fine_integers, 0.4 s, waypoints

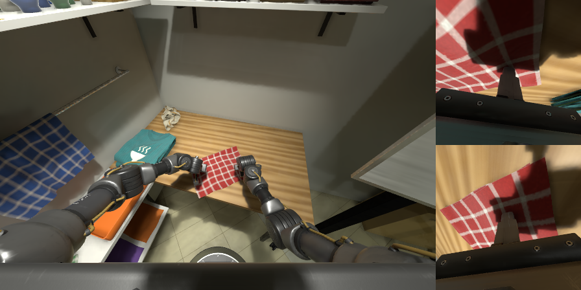R 616 -136 17, 40 3 -92, -91 -15 -40, 0. L 627 123 18, 49 3 -87, 16 98 12, 0. Base. Head 0 49. Camera 128 0 807, 66 0 -75, 0 -100 0
61594,-13582,1679,-21531,18320,-4203,0,62734,12314,1770,2482,26209,1117,0,0,0,0,3,8517

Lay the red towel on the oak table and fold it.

62794,-14582,1479,-22972,16124,-3783,0,59234,10813,1770,111,26381,1707,0,-13,0,1,-2,8520
